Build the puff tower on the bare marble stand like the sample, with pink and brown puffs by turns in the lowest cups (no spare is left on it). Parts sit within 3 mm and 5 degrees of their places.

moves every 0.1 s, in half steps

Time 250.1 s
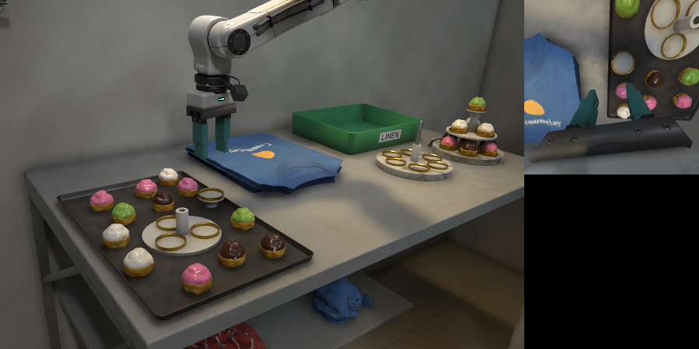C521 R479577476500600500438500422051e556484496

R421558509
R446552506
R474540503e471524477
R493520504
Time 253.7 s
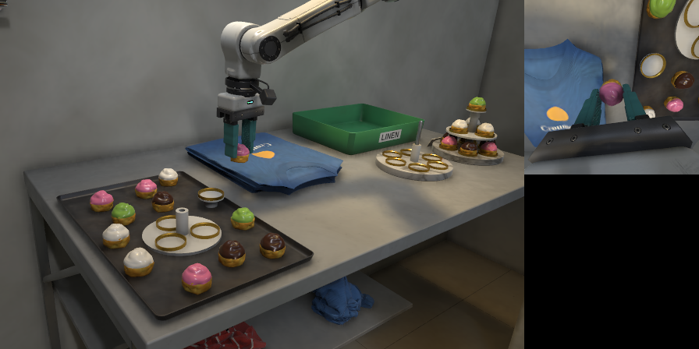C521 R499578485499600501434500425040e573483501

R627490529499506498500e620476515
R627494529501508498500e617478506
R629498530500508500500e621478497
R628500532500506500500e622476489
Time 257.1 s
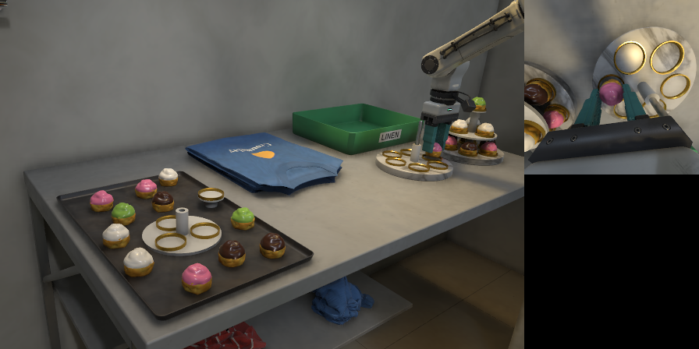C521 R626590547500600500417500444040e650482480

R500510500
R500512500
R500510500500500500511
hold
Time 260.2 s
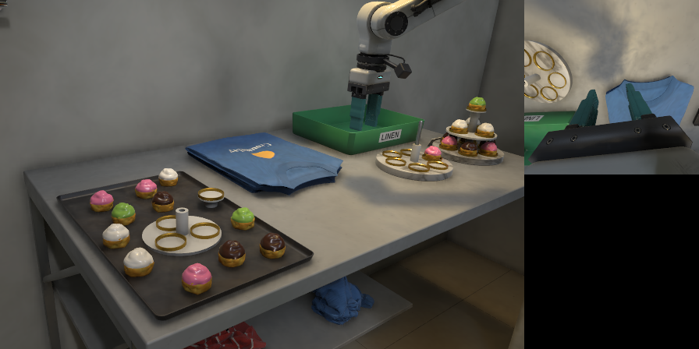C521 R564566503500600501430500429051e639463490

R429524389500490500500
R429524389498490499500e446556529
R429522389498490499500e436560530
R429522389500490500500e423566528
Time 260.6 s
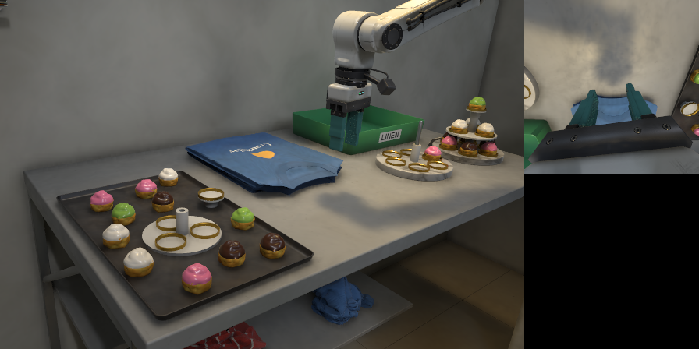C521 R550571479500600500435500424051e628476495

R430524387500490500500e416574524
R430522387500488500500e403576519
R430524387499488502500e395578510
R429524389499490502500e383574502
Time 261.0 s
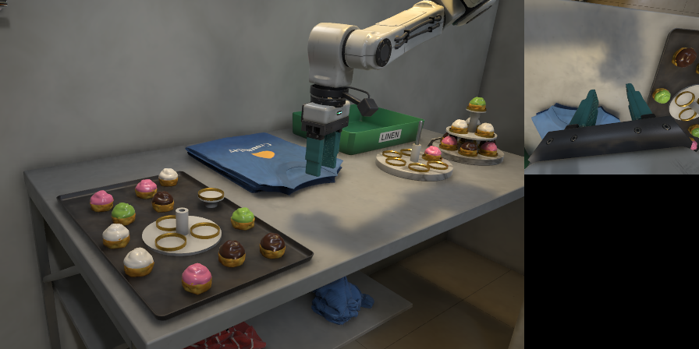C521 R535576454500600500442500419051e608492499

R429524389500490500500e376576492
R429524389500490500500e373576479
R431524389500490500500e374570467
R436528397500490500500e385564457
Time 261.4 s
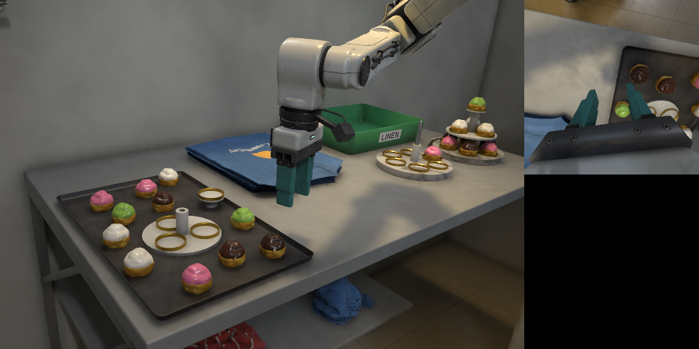C521 R521581431500600501448501415051e580507494

R444534410498492499500e403556452
R463538440498494501500
R483536472
R496522493
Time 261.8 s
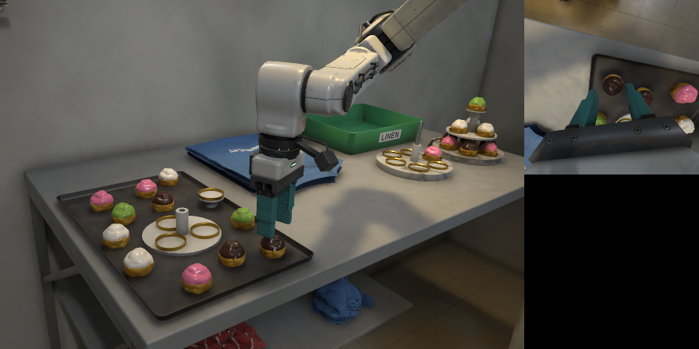C521 R514589420500600500451500413051e567517486

hold
R500498500500500500500
R500498500
R500502500
R501520498
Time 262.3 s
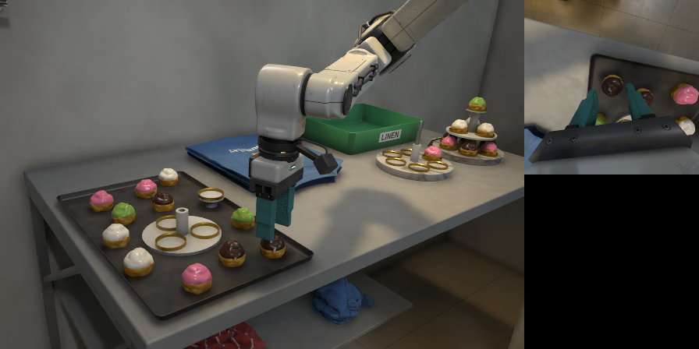C521 R514589420500600500451500413051e567517486

R499536496500500500497
R499534498
R500524500
R500514500
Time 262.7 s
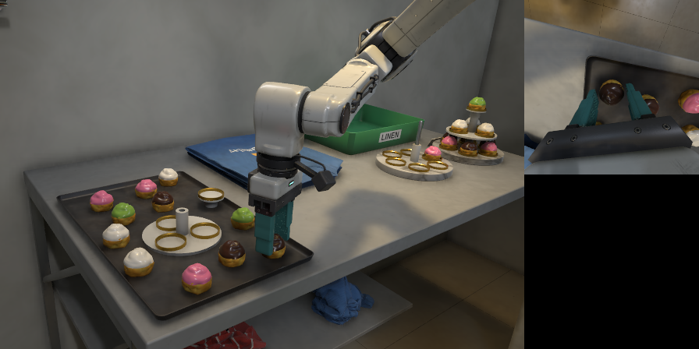C521 R514596419500600500451500413048e567520484

hold
R500500500500500500497
hold
R500498500500500500497
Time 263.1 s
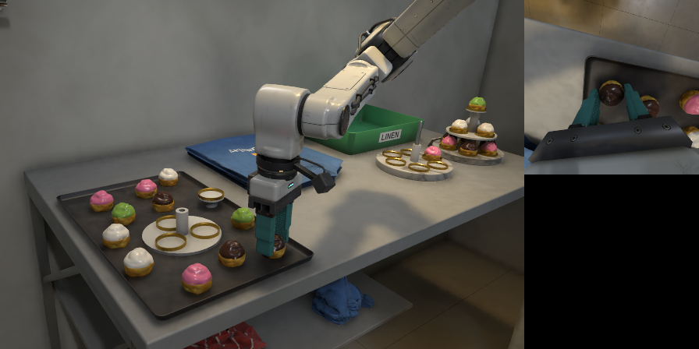C521 R514597419500600500451500413043e567521484

hold
R500500500500500500497
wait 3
R500498500500500500497
R502496501
R505478505
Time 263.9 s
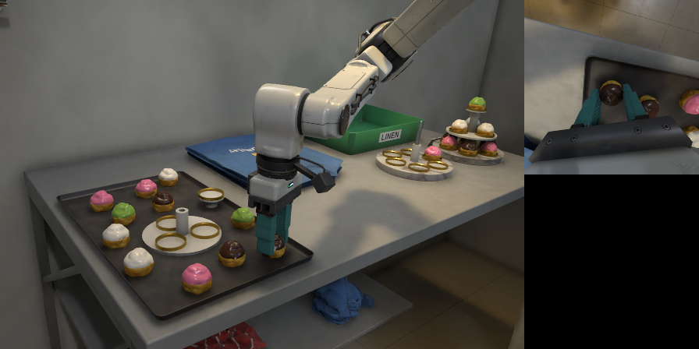C521 R514596419500600500451500413041e567520484

R510456515e509472521
R527442543500502500500e535454539
R544440573502504501500e569440551
R559452593500506500500e598432550
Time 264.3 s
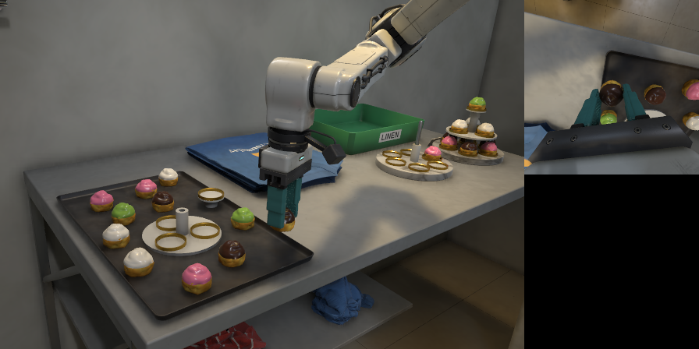C521 R518587426500600500450500413041e575512491

R566468604500506500500e613428542
R569482609501506498500
R569488611501506498500
R569492611500506500500
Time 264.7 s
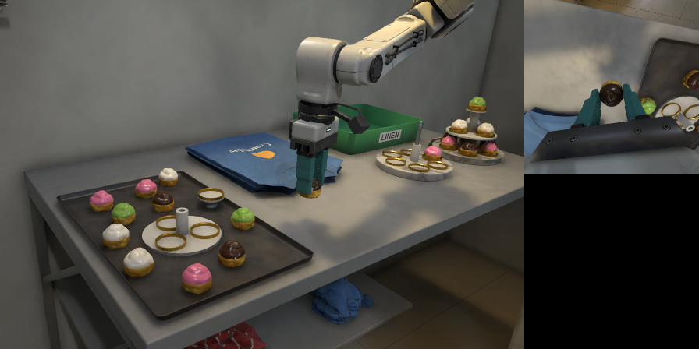C521 R533581451500600500446500416041e600497499

R571496611500506500500e606430499
R571496611500506500500e593426493
R569496611500506500500e582430488
R571496611501506498500e571436485
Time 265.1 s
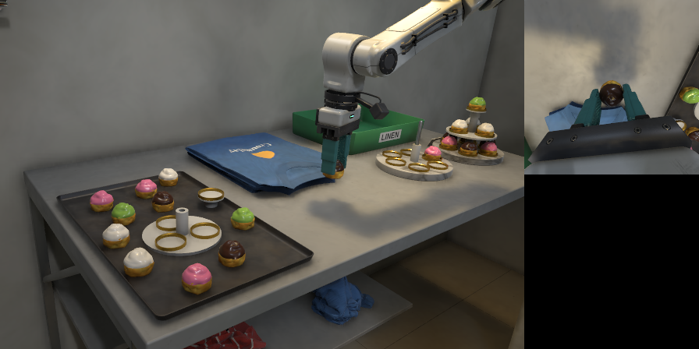C521 R548580475500600500442500418041e621482497

R569496611501506498500e559442483
R568496613502506501500e556456478
R568496613502506501500e560480471
R571496611500506500500e546486476
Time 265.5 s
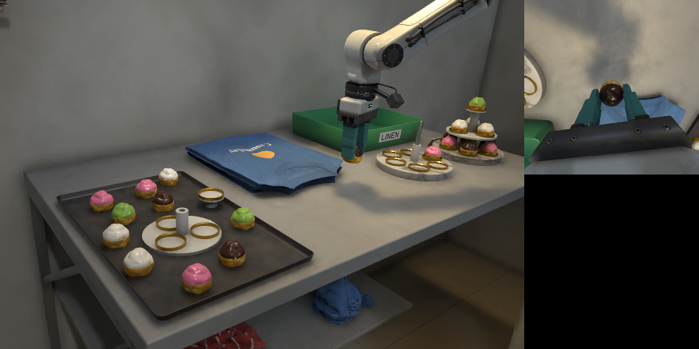C521 R562579499500600500439500421041e633473493

R569496609500506500500e527476487
R569496611
R569494611500504500500
R569494611500506500500
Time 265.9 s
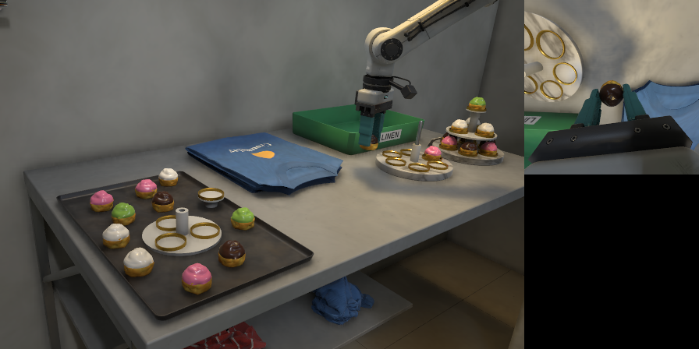C521 R576578523500600500436500423041e638469491

R569496611501506498500e496498505
R574498608502506499500
R580496601502506501500e492514506
R595496583500506500500e502514499
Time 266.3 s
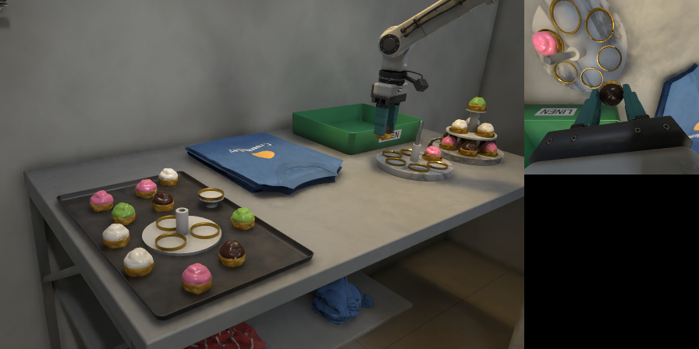C521 R592578546500600500432500427041e637470491

R604500565501504498500e510516493
R597526540502504499500e516532488
R578548520e511546491
R545554504500502500500e499544498
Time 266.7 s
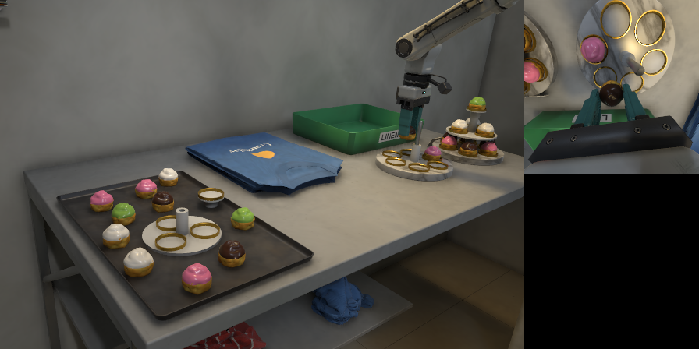C521 R611583556500600500430500428041e639477489

R516544502
R500524500
hold
hold
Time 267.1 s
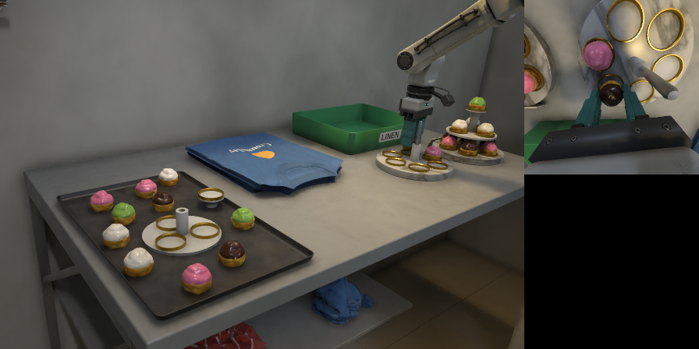C521 R613589556500600500430500429041e638481489

R500500500
R502504501
R502506501
R500508500
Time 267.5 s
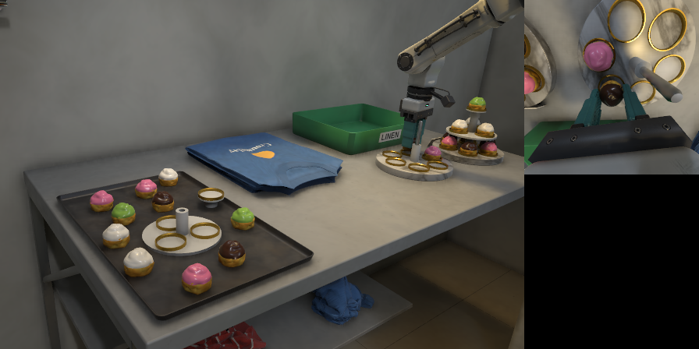C521 R614590556500600500430500429041e638482489

R500510500
R500512500
R500510500500500500510
R500506500
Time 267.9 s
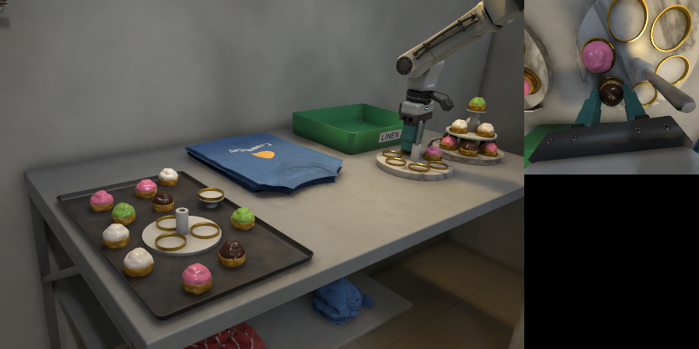C521 R613592556500600500430500429041e637484489

hold
hold
R500500500
hold
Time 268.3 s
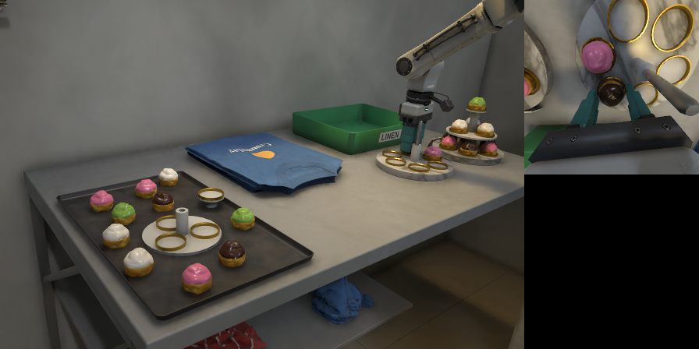C521 R613592556500600500430500429051e637484489

hold
hold
hold
R501478498
R499452498
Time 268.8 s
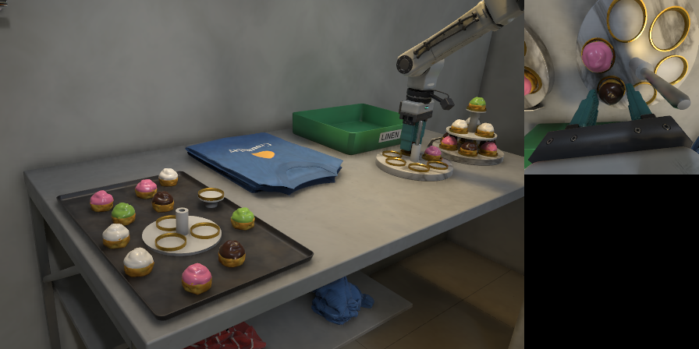C521 R613589556500600500430500429051e638483489

R491422487e524432494
R475410470500498500500
R452424441500496500500
R431452414498494499500
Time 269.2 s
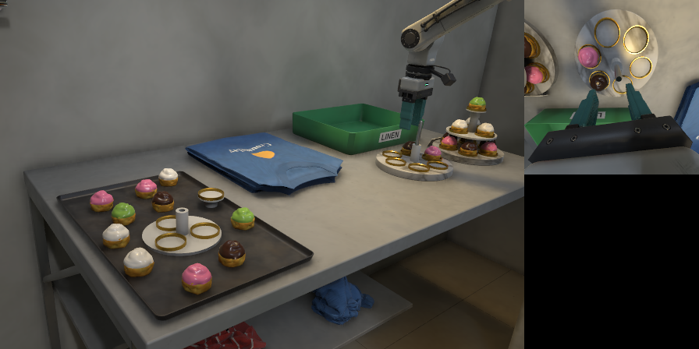C521 R606574547500600501431501427051e644468487

R417476402498494501500e514452487
R414490399499496502500
R415500395500496500500
R413506397498494499500
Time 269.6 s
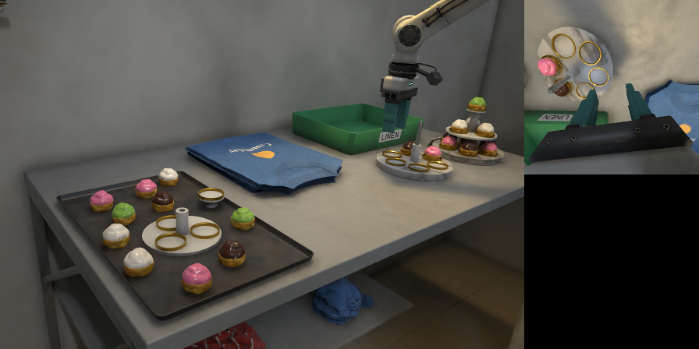C521 R591571528500600501433501425051e646461485

R415510397498494501500e487514511
R417512398499494502500e484520514
R417510398500494500500e476528520
R414510399500494500500
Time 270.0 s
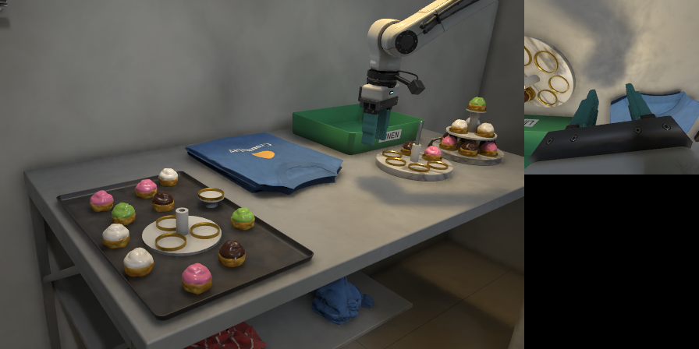C521 R571574503500600501437501422051e642466488

R414512399
R416510400499496502500
R417510398498494499500e437556530
R417510398498494499500e425558531
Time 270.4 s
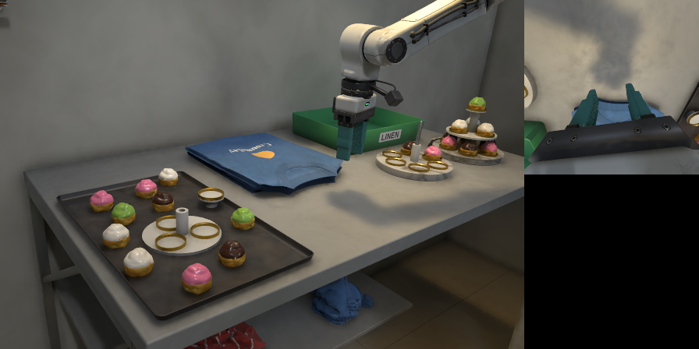C521 R554576481500600500440500420051e631478494

R416510400500494500500e415562528
R416510400500494500500e402568522
R417510398500494500500e394570516
R417510398499494502500e386568507
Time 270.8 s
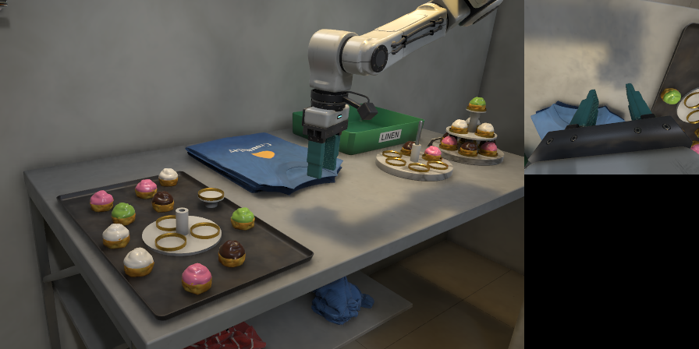C521 R536578460500600500444501417051e611492498

R416510400e380566497
R416510400500496500500e375564488
R416508400500494500500e371560478
R416510400500494500500e372556468
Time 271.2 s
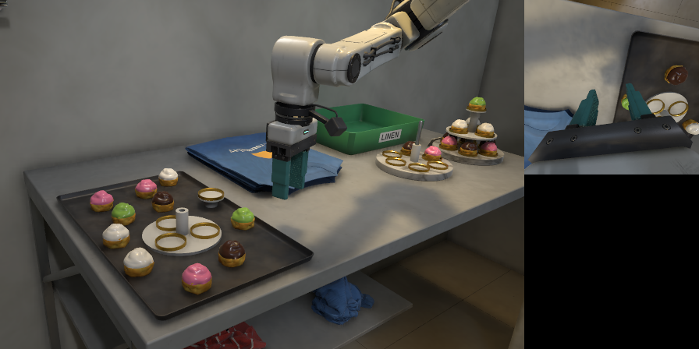C521 R521580441500600501446501416051e584505496

R417510398498494499500e373550456
R417512398498494501500e380544446
R422518407499496502500e392538441
R433524419500496500500
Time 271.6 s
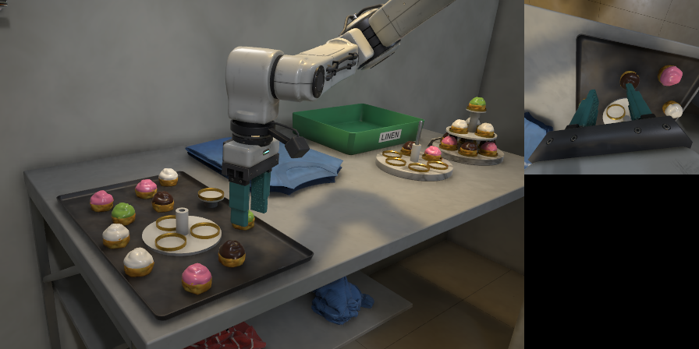C521 R502584417501600500450500414051e558515484

R457530446
R480530476499498502500
R493520494
hold
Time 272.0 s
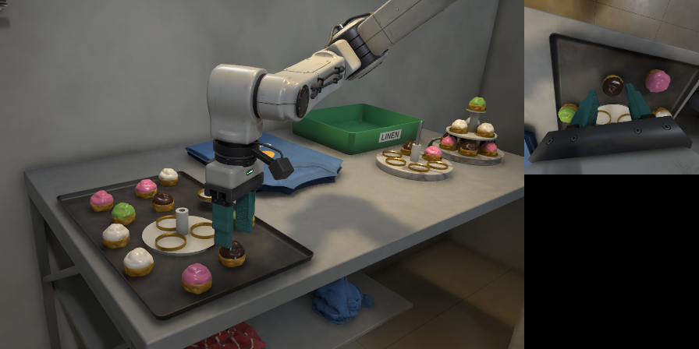C521 R498589412500600500451500413051e551519478

hold
hold
R498518499
R497536497500500500497
R499538496
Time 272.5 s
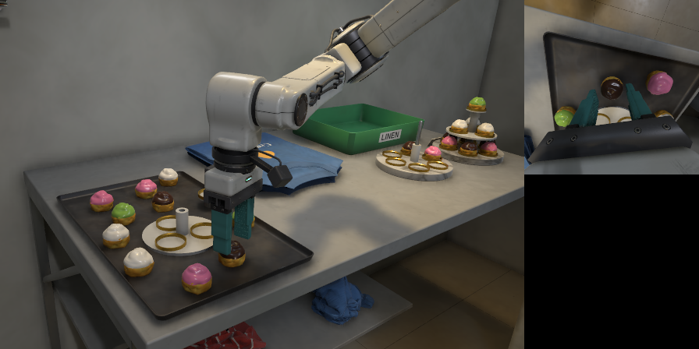C521 R497593412500600500451500413051e552521476

R501526498
R500514500500500500497
hold
R500500500500500500497
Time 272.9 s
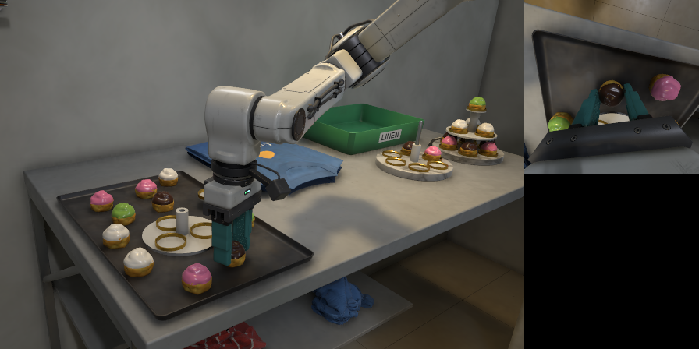C521 R497597411500600500451500413045e552523475

hold
R500498500500500500497
hold
R503498503
R516498517e514490516
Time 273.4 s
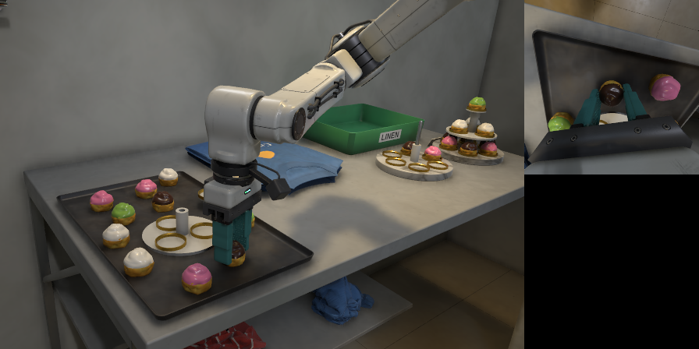C521 R497597412500600500451500413042e552523476

R529496537500502500497e535484531
R549492564500506500500e562478546
R564488582500506500500e586470555
R573486593500506500500e602462558
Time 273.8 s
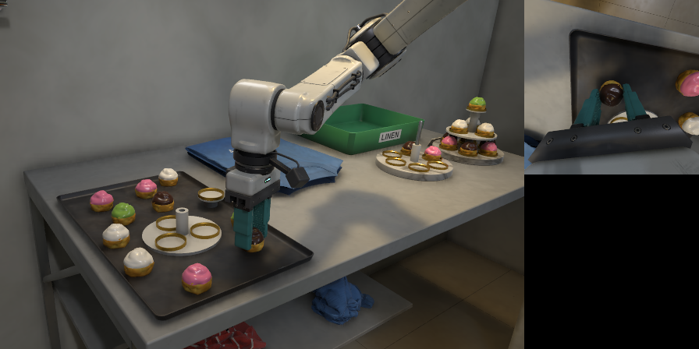C521 R507595424500600500448500414041e564518485

R579486597500506500500e608454553
R581488597500506500500e612448546
R583488598500506500500e613444536
R583488598501506498500e613440528
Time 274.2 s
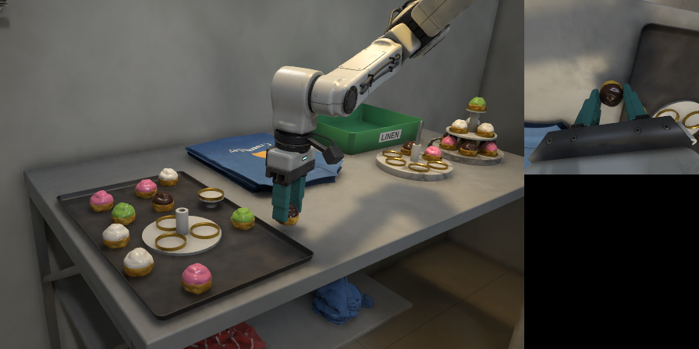C521 R523592445499600500445500417041e588507495

R585486597501508498500e609438518
R586486595500508500500e609434510
R586486593500506500500e603432502
R588488593501506498500e603442489
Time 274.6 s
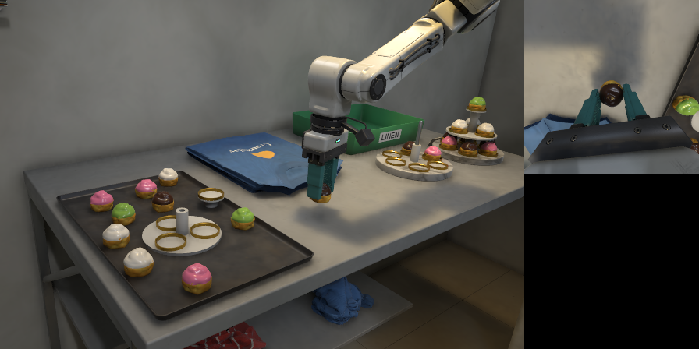C521 R541590466500600500441500420041e611493498

R589488591501506498500e611460473
R592488588500508500500e616480456
R592486586500508500500e607474453
R595486585500506500500e590468455
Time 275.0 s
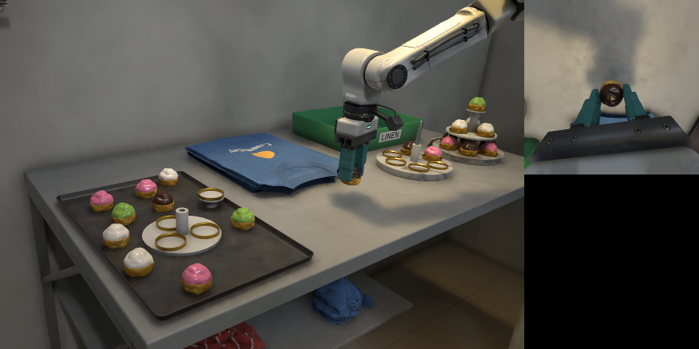C521 R560587485500600499436500423041e635487490

R597486583502506499500e580472452
R598488580502506499500e568466457
R601486576500506500500
R604486575500506500500e554472457
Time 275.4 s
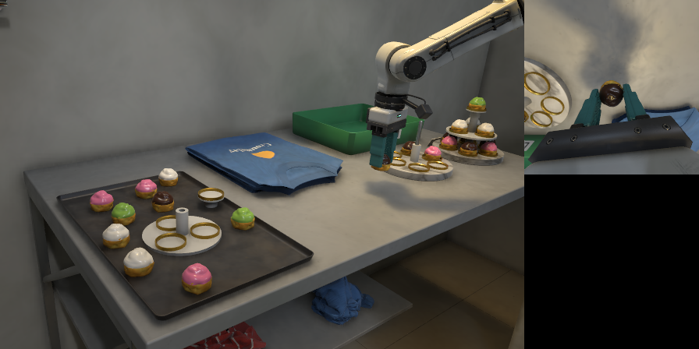C521 R581584502500600500433500426041e650479482

R607486572500508500500e553482453
R605488569500508500500e539478463
R607488570501506498500
R607488570501506498500
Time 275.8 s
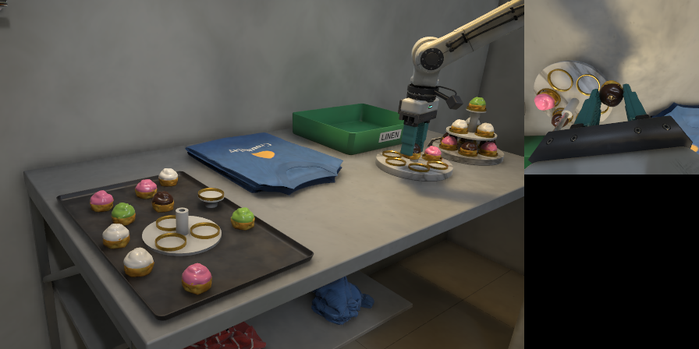C521 R603582518500600500429500429041e658474474

R604492567500506500500
R591510559500506500500
R572528547e498518499
R540538526502502499500e495526503
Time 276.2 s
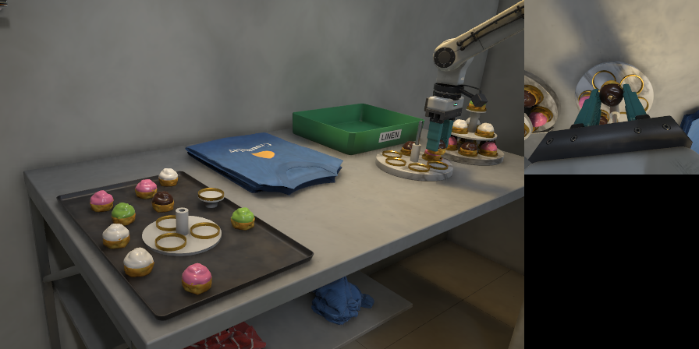C521 R622584530500600500427500432041e660474472

R514538508e496536499
R500524500e499530498
R498508499500500500500
hold
